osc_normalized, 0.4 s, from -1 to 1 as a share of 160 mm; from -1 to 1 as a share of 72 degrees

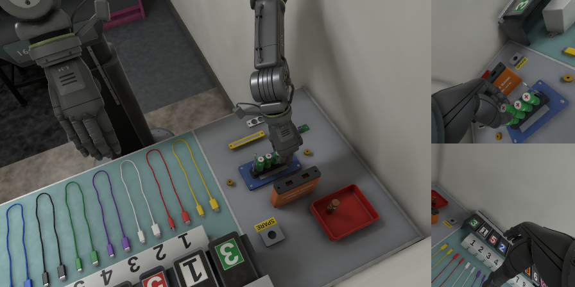R 468 75 379, 0 0 -100, 100 0 0, 81, tips 13 -10 103, 18 89 104, 3 90 105, -11 90 102, -24 88 86. L 499 405 89, -17 11 -98, -99 -1 17, 11, tips 13 -28 105, 20 -52 106, 6 -51 105, -9 -36 47, -19 -35 43. Base. Camera 805 147 774, -50 16 -85, 39 92 -6

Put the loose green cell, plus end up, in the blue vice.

[0.000, 0.000, 0.000, 0.000, 0.000, 0.000, -1.00, 0.000, 0.000, 0.000, 0.000, 0.000, 0.000, 0.000, 0.000, 0.000, 0.000, 0.000, 0.000, 0.000, 0.000, 0.000, 0.004, 0.000, -0.014, 0.003, -0.036, 0.000, 1.00, 0.000, 0.000, 0.000, 0.000, 0.000, 0.000, 0.000, 0.000, 0.000, 0.000, 0.000, 0.000, 0.000, 0.000, 0.000, 0.000, 0.000, 0.000]
